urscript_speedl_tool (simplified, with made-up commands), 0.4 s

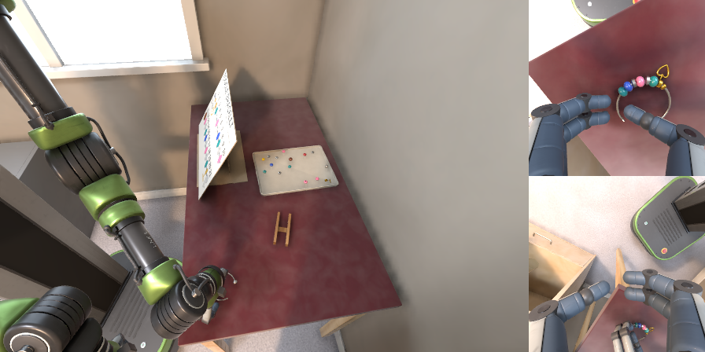R -251 642 13, 0 100 0, -68 0 73, 16, tips 0 -17 130, 12 16 130, -12 16 130. L -114 718 165, 1 100 0, 35 -1 94, 16, tips 0 17 130, 12 -16 130, -12 -16 130. Base. Camera 732, 2 77 64, 100 -2 0

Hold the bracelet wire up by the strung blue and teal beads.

right: speedl(in_tool([0.000, 0.000, 0.000, 0.00, 0.00, 0.00]), a=5)
right: rq_move(223)
right: set_thumb([0.000, 0.000, 0.000])
right: set_index([0.000, 0.000, 0.000])
right: set_middle([0.000, 0.000, 0.000])
left: speedl(in_tool([0.001, -0.001, 0.017, 0.00, 0.01, 0.00]), a=5)
left: rq_move(222)
left: set_thumb([0.000, 0.000, 0.000])
left: set_index([0.000, 0.000, 0.000])
left: set_middle([0.000, 0.000, 0.000])
set_base([0.000, 0.000, 0.000])
